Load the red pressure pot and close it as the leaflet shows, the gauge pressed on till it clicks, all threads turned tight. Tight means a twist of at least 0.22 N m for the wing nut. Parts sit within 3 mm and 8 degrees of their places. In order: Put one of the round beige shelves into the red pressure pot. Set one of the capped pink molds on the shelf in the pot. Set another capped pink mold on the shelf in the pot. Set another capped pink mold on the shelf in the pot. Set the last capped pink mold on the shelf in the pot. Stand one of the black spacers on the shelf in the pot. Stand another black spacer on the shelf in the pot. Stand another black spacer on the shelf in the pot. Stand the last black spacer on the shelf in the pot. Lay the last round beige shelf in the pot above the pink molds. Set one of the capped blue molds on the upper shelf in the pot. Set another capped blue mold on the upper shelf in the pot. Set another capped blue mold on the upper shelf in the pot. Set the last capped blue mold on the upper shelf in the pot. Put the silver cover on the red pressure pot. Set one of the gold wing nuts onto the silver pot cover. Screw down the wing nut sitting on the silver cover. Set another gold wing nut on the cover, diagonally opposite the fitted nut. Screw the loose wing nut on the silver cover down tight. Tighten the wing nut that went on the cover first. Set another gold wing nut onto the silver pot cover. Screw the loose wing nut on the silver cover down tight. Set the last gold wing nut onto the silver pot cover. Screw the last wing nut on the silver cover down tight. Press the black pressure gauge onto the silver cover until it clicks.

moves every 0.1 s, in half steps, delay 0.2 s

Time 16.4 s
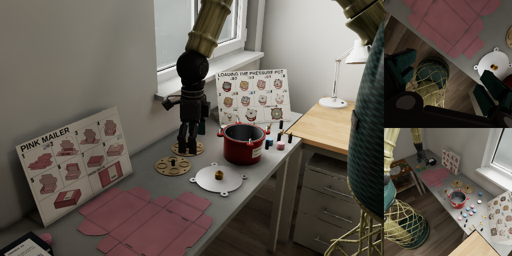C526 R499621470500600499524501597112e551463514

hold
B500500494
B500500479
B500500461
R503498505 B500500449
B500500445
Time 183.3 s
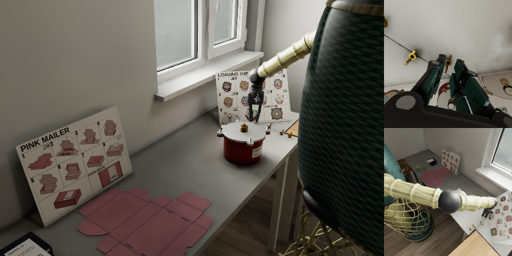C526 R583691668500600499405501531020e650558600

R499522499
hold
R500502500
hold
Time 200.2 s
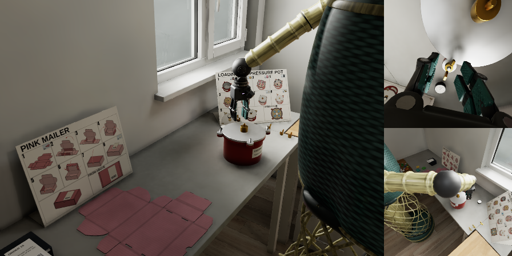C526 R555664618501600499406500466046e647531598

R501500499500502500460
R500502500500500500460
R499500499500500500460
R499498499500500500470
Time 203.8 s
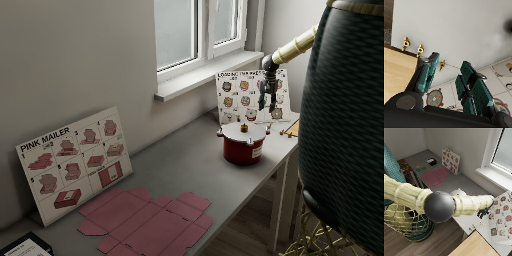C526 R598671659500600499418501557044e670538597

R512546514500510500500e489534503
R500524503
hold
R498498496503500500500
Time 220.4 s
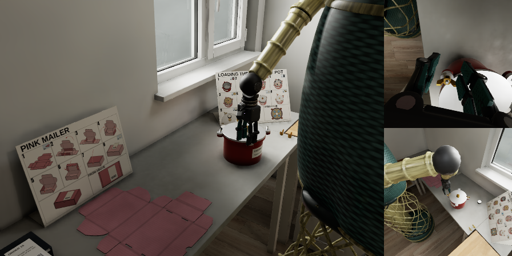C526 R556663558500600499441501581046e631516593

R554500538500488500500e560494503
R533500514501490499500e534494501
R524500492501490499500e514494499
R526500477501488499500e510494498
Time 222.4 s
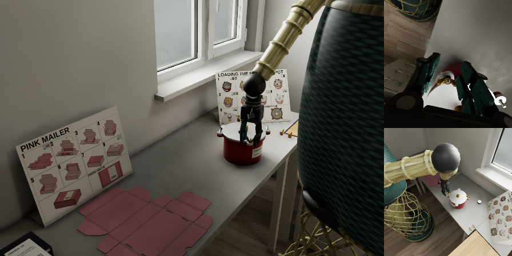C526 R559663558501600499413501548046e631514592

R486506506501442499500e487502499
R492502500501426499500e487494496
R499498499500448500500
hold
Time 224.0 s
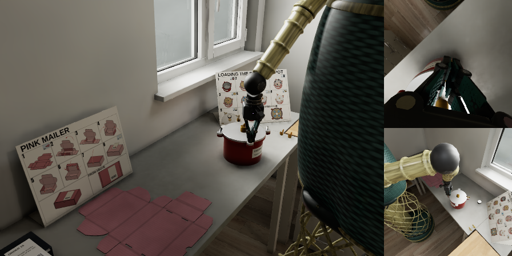C526 R560664564501600499401501512003e632513592

R501498501500602500500e516512506
R503498500500602500500
R503498500501574501500e513508504
R503498500500534500500
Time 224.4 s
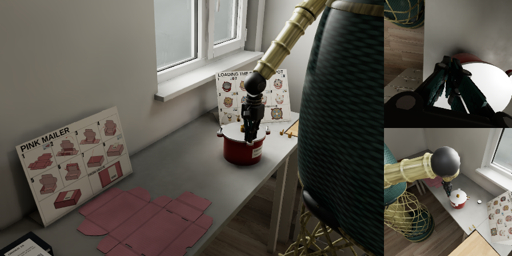C526 R560664564500600499436501577003e634515594

hold
hold
R503498500500504500510
hold
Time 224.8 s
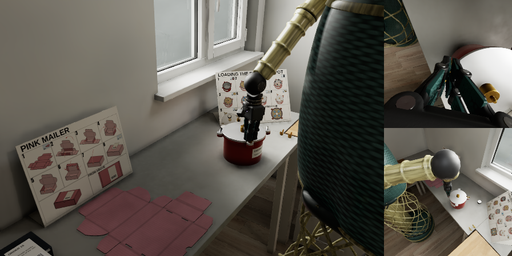C526 R560664564500600499463501593003e636516594

hold
R499500499
R497496497
R497480497
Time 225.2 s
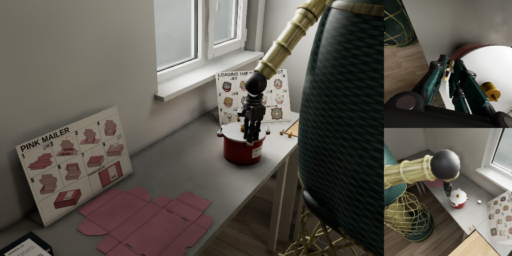C526 R561664564500600499465501593016e636516594

R499460504500498500500
R498440520500490500500e532462491
R496434540500482500528e543464491
R493454564500472500500e541482496
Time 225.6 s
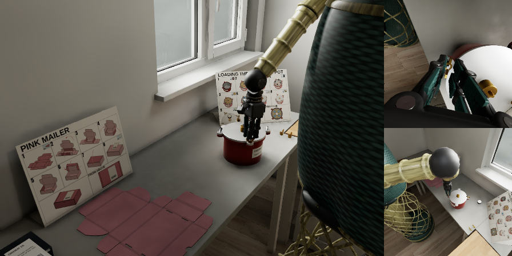C526 R560660564500600499464501593016e638513593

R491480578500466500500e533504503
R489492584500464500500e524514506
R492496584500462500500e519518506
R492494584501462499500e516520506
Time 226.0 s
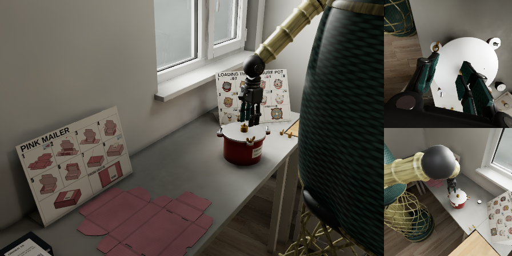C526 R559650577500600499447501585044e646509592

R493496583501464499500e517524508
R492496581500464500500e515526508
R490496583500462500500e507522507
R493502580500462500500e505524507
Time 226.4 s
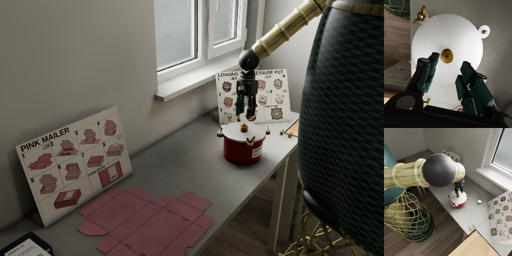C526 R557649595500600499426501567044e650514594

R491510567503464500500e498530509
R491526551503464500500
R495538536500464500500
R497540519500472500500
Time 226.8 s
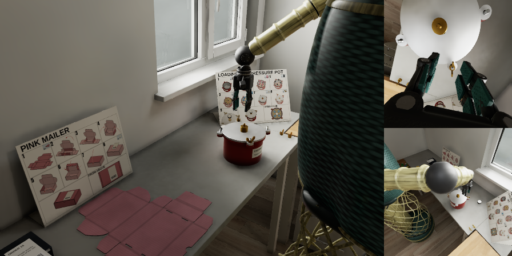C526 R556649612500600499410501543044e651520595

R499530507501484501500
R500514500501492501500
R499502499
hold
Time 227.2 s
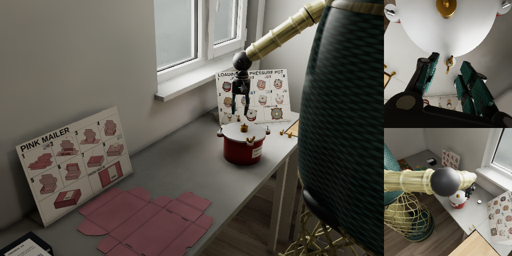C526 R555657618501600499403501524044e649526597

hold
R499512499501500499480
R497524500e492518503
R496530499500500500500
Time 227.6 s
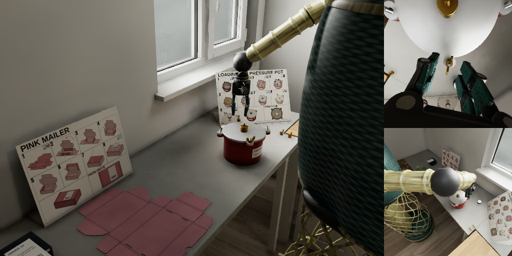C526 R555658618500600499403501523044e649526597

R496528499
R497516500
hold
R500500497
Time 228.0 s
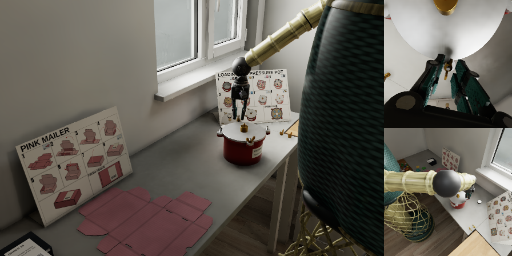C526 R554664618501600499403501523024e647530598

R500500497500500500476
hold
hold
hold
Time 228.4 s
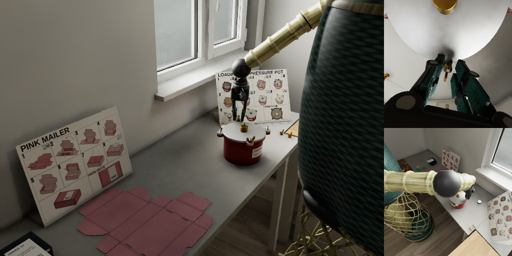C526 R554664618501600499403501523024e646531598

R499498499500506500500
R499498499500532500500
R499498499500560500500e494490497
R499498499500574500500
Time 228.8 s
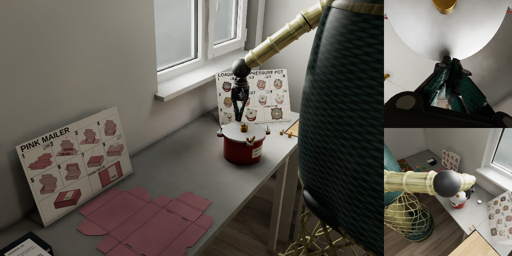C526 R554665618501600499403501525003e646531598

R499498499500574500500
R499498499500548500500e496492499
R499498499500520500500
hold
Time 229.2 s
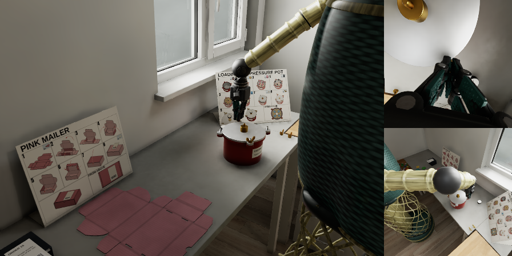C526 R554665618500600499425501566003e644528597

hold
hold
hold
R499498499500504500510
hold
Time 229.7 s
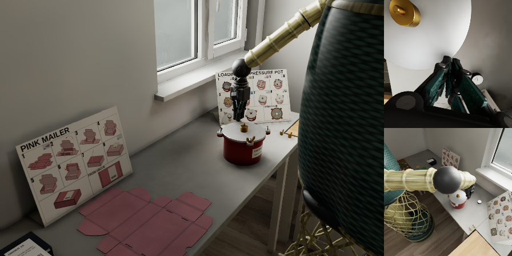C526 R554665618500600499430501571003e644528597

hold
hold
R501490499
R501474499
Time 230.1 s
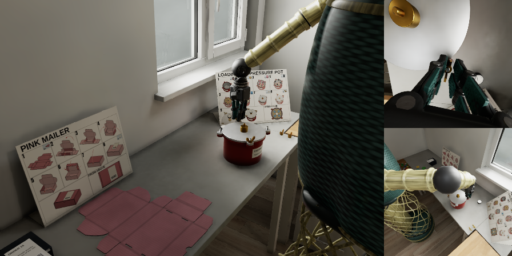C526 R554664618500600499431501572016e644528597

R510458504
R522442509e538470494
R544454520500498500528e555482496
R571490532500496500500e566498498
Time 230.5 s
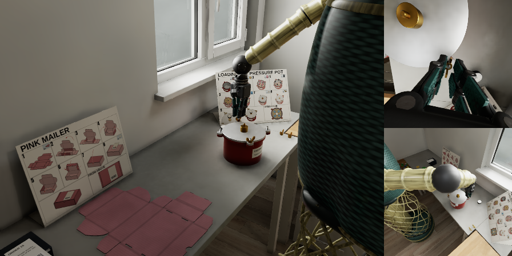C526 R555659618500600499431501572016e646525597

R590522543500494500500e571514499
R594534545500494500500e571524499
R593534543500494500500e566526498
R593532543e566524495
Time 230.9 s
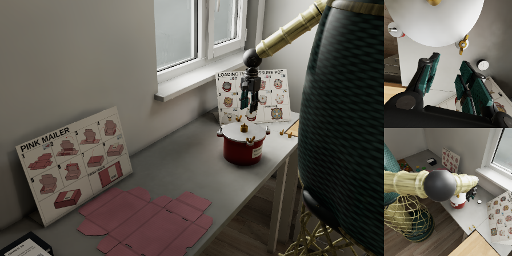C526 R569656624500600499429500570045e660523596

R593532543500496500500e562524494
R596534543500494500500e563528492
R597534544501494499500e559526491
R596536543501496499500e555526490
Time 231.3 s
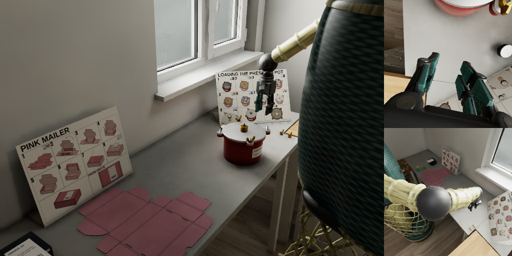C526 R589663634500600499426500568044e675529595

R584544538500496500500e545532492
R568558532500494500500e527540497
R547560523501494499500e509540502
R523552510
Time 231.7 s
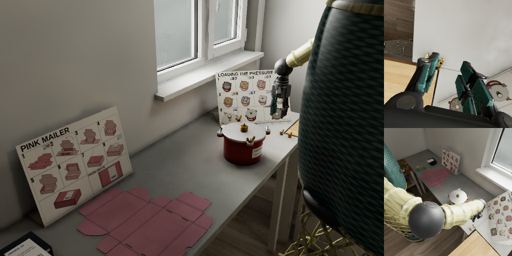C526 R610672643500600499424500565044e687535593

R506532503
hold
hold
hold
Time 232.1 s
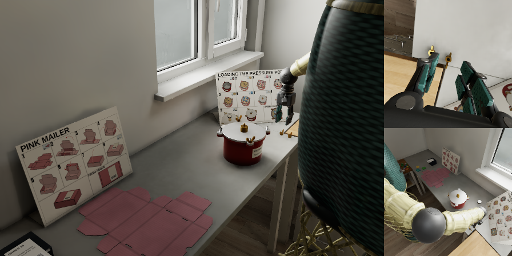C526 R617683647500600499422501563044e687542593

R496500499
R496504499500500500476
R497514500
R500524500
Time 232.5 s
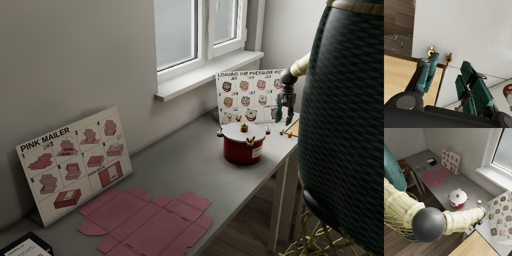C526 R617683647500600499422501563044e687542593

R499536499
R500540500
R500540500
R499534499
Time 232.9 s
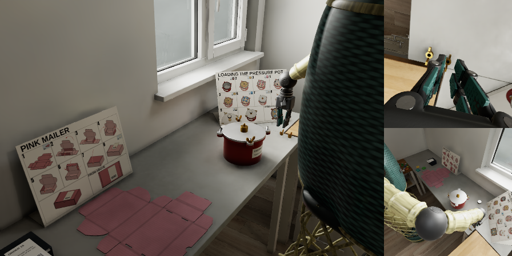C526 R616688647500600499422501563020e684545594

R499526499
R499516499e500516500
R499506499e503512500
Re504500498
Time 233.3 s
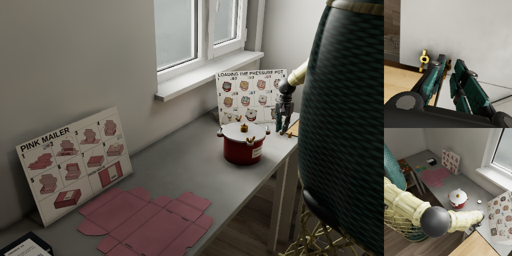C526 R616696647500600499422501563020e680549596

hold
hold
hold
R500500500500500500480
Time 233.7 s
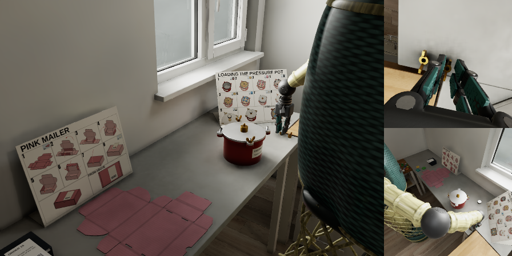C526 R616697647500600499422500563020e681551595

hold
hold
hold
hold
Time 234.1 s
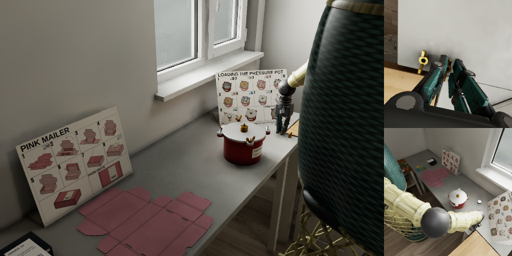C526 R616697647500600499422500563004e681551595

hold
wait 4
R500496497
hold
hold
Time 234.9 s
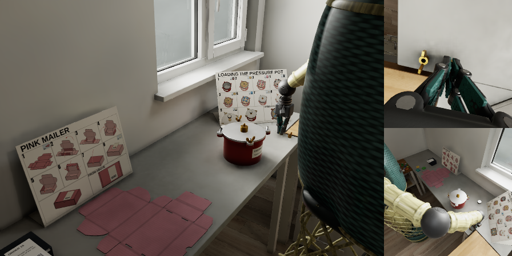C526 R616697647500600499422500563003e681551595

hold
R499482499
R497462497
R494432489
R488412478e529446489
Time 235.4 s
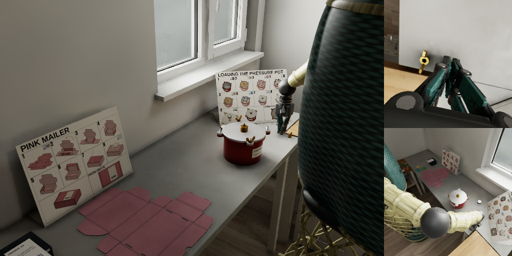C526 R616696647500600499422500563003e681550595

R472410456e528444487
R463426434e515446489
R452438422e501450493
R450444418e498454493
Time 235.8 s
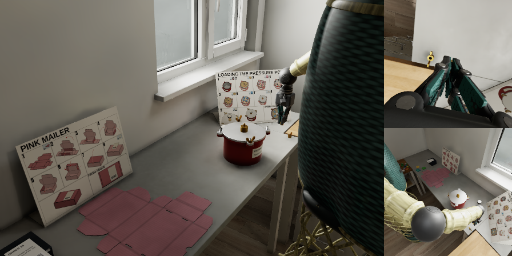C526 R614679642500600500422500563003e687539593

R450446415e494460495
R449448413e494462495
R449448413
R450448415
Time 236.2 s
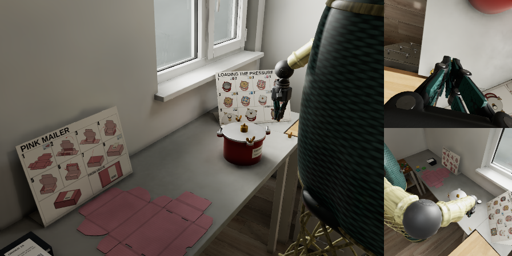C526 R603667624500600500422500563003e687528591

R449448416e479462497
R447452415e474468499
R455476424e465478503
R464502441e461492508
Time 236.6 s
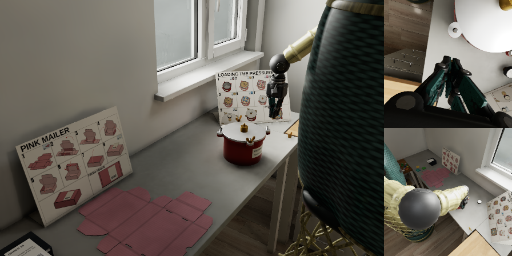C526 R592656606500600500422500563003e683520590

R477524466e469508510
R491534486e481518510
R500522497
R500506500
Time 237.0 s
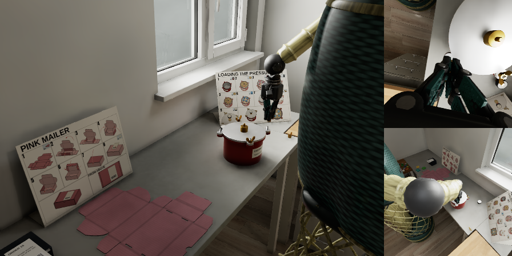C526 R585655594501600499422501563003e676517592

hold
hold
hold
hold
